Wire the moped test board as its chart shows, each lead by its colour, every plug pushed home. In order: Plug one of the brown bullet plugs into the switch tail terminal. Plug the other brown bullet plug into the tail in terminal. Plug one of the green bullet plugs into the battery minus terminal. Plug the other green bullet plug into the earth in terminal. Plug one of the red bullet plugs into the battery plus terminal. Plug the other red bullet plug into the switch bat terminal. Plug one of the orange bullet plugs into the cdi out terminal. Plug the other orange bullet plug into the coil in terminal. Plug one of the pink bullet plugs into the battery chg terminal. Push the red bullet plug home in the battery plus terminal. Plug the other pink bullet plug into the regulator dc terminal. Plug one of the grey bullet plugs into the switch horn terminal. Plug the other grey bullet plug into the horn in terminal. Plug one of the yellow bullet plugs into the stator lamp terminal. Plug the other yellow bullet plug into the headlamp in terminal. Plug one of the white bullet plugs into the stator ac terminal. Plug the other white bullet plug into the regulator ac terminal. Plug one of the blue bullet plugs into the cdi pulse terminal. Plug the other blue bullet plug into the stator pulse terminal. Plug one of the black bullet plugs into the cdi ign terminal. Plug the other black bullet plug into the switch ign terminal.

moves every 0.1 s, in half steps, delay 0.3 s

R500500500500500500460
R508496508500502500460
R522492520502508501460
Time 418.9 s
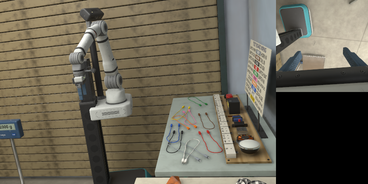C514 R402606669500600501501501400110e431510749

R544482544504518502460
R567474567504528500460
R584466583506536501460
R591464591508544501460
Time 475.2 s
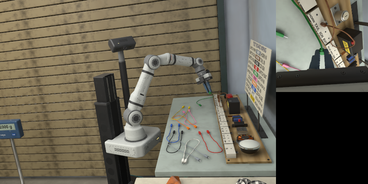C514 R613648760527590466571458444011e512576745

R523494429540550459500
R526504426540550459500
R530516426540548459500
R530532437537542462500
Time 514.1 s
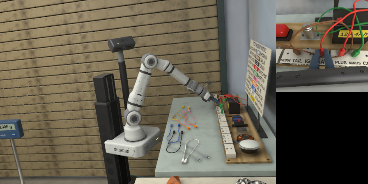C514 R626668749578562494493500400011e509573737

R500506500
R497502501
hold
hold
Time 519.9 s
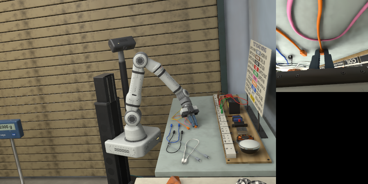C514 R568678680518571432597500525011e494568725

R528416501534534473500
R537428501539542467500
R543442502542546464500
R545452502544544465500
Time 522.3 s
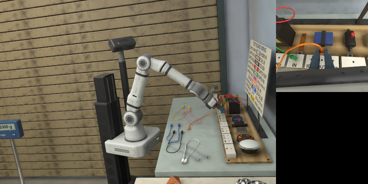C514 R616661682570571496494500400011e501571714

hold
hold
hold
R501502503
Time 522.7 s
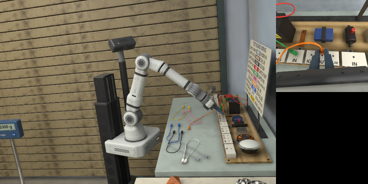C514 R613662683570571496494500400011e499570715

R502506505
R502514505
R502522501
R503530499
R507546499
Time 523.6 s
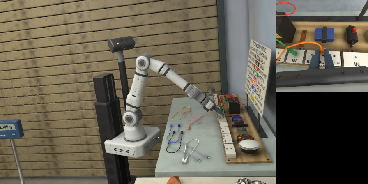C514 R613664683572569496494500400011e501571715

R502508501
R495494502
R493490501
hold
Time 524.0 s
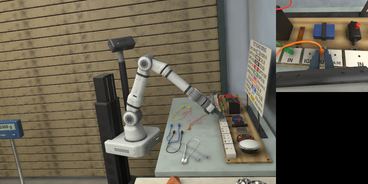C514 R614669683571570496494500400011e504572713

hold
R497496501
R499500502
R499502502
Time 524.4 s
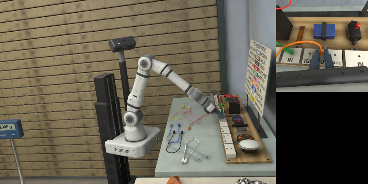C514 R614669683570571496494500400011e503572714

hold
hold
R499502502502500501510
R499502502502500501509
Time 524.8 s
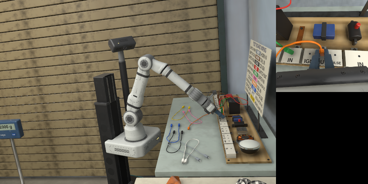C514 R614669683570571496494500400011e503572714

hold
R499502497500500500500
R498498499
R491486500
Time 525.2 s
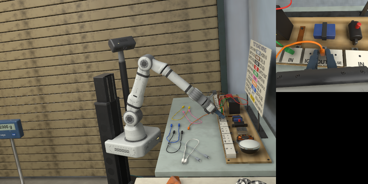C514 R614669684570571496494500400020e503572714

R479466502500498500500
R459436504498486504500
R442416507495472511506
R431414509491456520500
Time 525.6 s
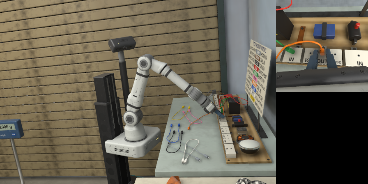C514 R613668684570571496494500400020e502571714

R430426511487442529500
R431442509484436537500
R429452508480436539500
R428464510477438542500
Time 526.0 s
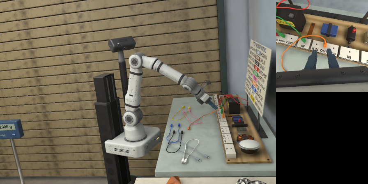C514 R601651685562578509518497402026e489567718

R428476510474442545500
R428490510468446547500
R428502510462450547500
R432516510456454546500
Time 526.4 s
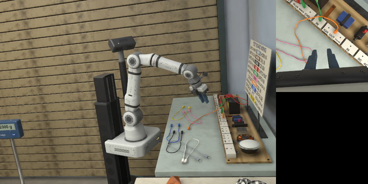C514 R586642686532593517560494420026e486567718

R437530509450458544500
R442544507445460539500
R447554507443462534500
R457566503440466528500
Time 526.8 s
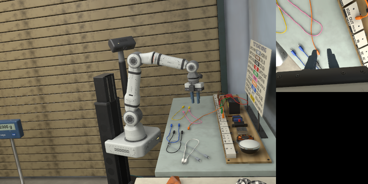C514 R571643688497600493584499446026e486566721

R465574500438468521500
R475574498448474514500
R485566495462482507500
R492552492481490503500
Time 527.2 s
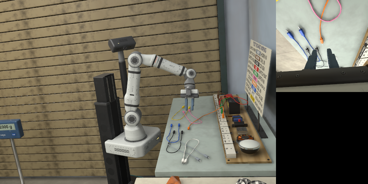C514 R561655689483585450595501470026e486566725

R496534494
R497516497500500500500
hold
hold
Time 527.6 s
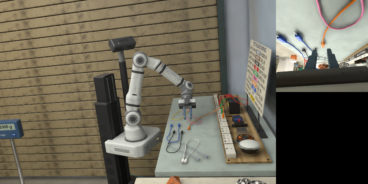C514 R558668688486571430598500481026e493568728

hold
R497512468500504500495
R494526440500506500500
R494532440500508500500
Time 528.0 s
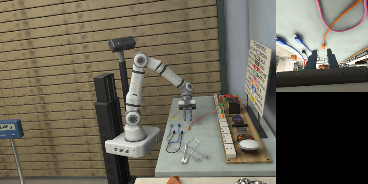C514 R558669688486571431598500481026e494568728

R494530464500508500500
R495524481
R498520490
R499510497
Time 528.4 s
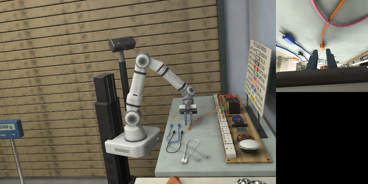C514 R557673679483571431597501477021e498569725

R500504500500500500479
hold
hold
R500500500
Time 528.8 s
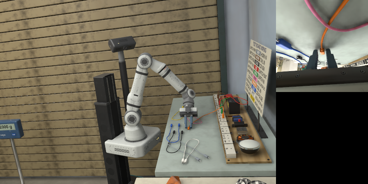C514 R556678676482571432597501475021e501570724

hold
hold
R500498500
R501482498
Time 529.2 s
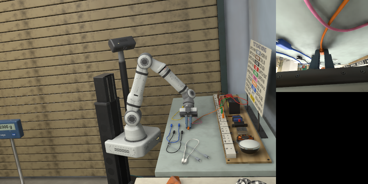C514 R556678676482571432597501475011e501570724

R503460497501502498500
R514428493508510486500
R528408491516522474500
R542406484524532460500
R553422480530540452500
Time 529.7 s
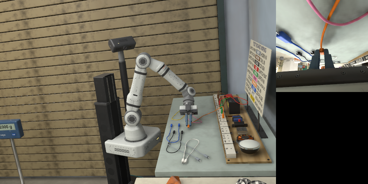C514 R557672676482572432597500474011e499569724

R561438477532542447500
R565452476532542447500
R567462477532544447500
R567470477532544447500
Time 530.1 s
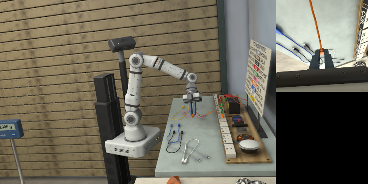C514 R566654672491587451584480449011e489567723

R569476478533542445500
R571480477533542445500
R574486476532544447500
R579494476532544447500
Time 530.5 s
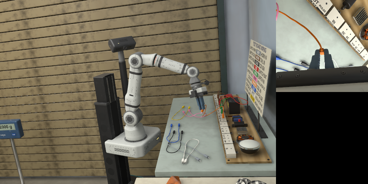C514 R580647668514595472552469421011e488567720

R583506475532542447500
R583518475532540447500
R574536480528536451500
R557550486522532460500
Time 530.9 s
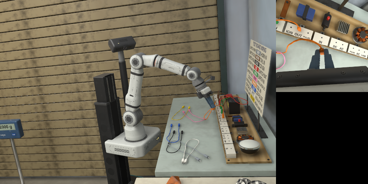C514 R596645663544589485513477403011e491568716

R535560491516522474500
R518562495508512486500
R504550500
R494536504
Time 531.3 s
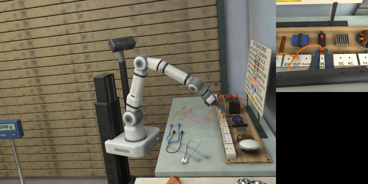C514 R610652659567573487484497401011e497570711

R482518505
R478508506
R483502503
hold
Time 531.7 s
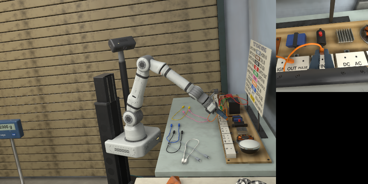C514 R611662658569571486481500402011e501572708

R500500500
hold
hold
R503502503
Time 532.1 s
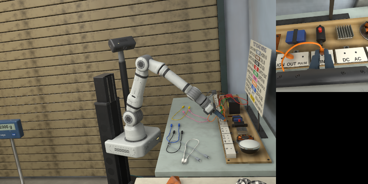C514 R608662659569571486481500402011e500571709

R504506506
R503514503
R502522501
R503532499
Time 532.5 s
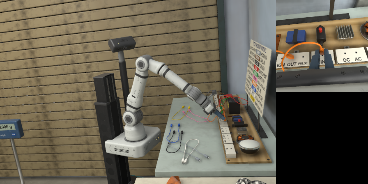C514 R608663659569571486481500402011e500572709

R507546499
R510556498
R512564497
R509554500
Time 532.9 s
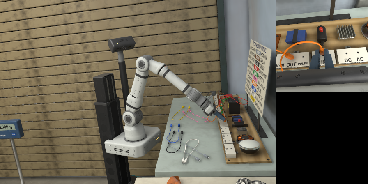C514 R609664660570570486481500402011e501572708

R505528502
R501512503
R494500504
R494496504
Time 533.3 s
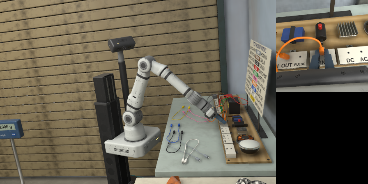C514 R610669659570570485480499402011e504573706

hold
R494496504
R494496504502500501500
hold
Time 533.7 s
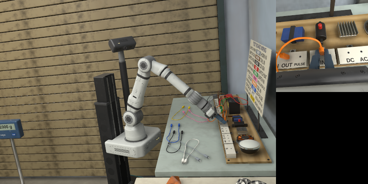C514 R610669659569571486481499402011e503573707

hold
R497498501500500500500
hold
hold
hold
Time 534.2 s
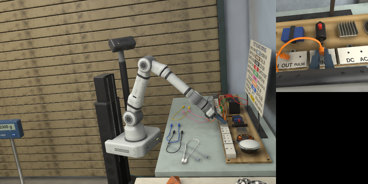C514 R610669659569571486480500402011e503573707

R500498500
hold
hold
hold
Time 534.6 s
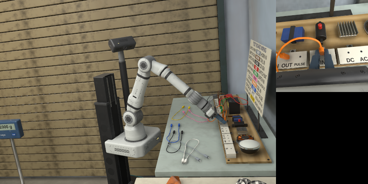C514 R610669659569571486480500402011e503573707

R500498500500500500510
R500498500500500500506
hold
hold
hold
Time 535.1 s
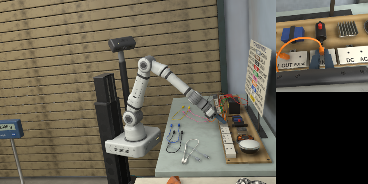C514 R610669659569571486480500402011e504573707

R497492503
R491478505502500501500
R491476505
R495486502
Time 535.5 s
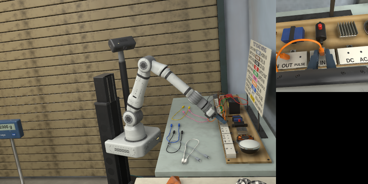C514 R610669659569571486480500402017e503573707

hold
hold
R500500500500500500483
R500500500
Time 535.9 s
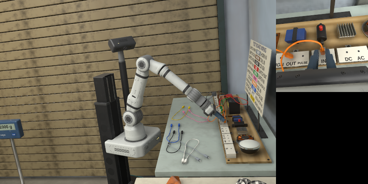C514 R608665660569571486480500402017e501572708

hold
hold
hold
R501504503
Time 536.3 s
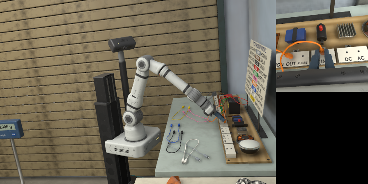C514 R608665660569571486480500402011e501572708

R501510503
R502514501
R502518501
R504520502
R504524502
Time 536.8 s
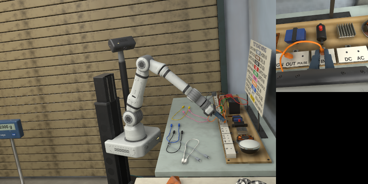C514 R608665660569571486480500402011e501572708

R504528502
R506532501
R506536501
R506536501
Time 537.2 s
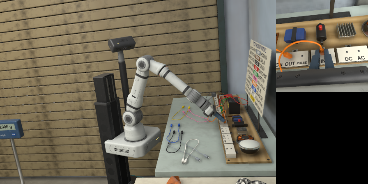C514 R608666660570570485480500402011e502572708

R508538501
R508542501
R504504500501500503500
R504504502502498505500
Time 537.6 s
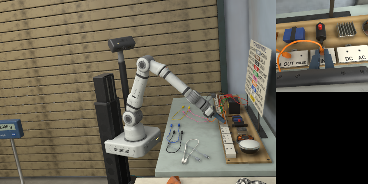C514 R608667659571569485480500402011e502573707

hold
hold
hold
hold
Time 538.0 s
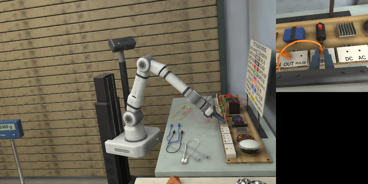C514 R608667659570570486480500402011e502572708

R500500500500500500500
hold
hold
hold
R500500500500500500510
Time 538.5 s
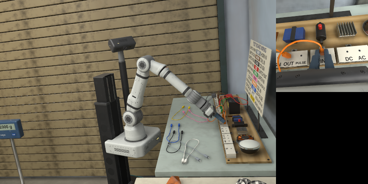C514 R608667659570570486480500402011e502572707

R500500500500500500509
hold
hold
R499498502
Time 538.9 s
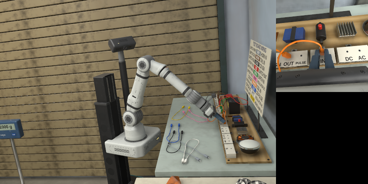C514 R608667659570570486480500402016e502572707

R491486505501500503500
R481470509
R459438515504500502500
R441414524508500501506
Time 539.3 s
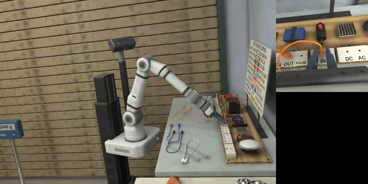C514 R608667659570570486480500402020e502572708

R427406542526504501500
R423416560548510501500
R427434581563514506500
R435452598569516513500
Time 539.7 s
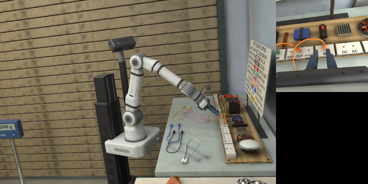C514 R599653664569571489480504402020e491568713

R448472608573516519500
R457486612572518525500
R468500613569518533500
R475508611565520540500
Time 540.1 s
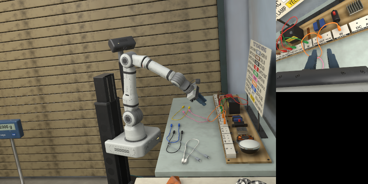C514 R584640681565575514468543416026e475565723

R481516607560520546500
R482520606556520551500
R486526605552520556500
R489532604548522560500
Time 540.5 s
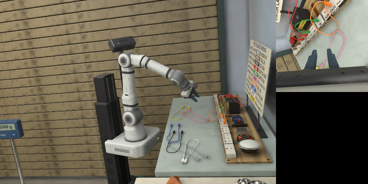C514 R577640703550576541443565449026e472565725

R490544607540522563500
R492554608534520567500
R494566602527518567500
R496576592519516561500
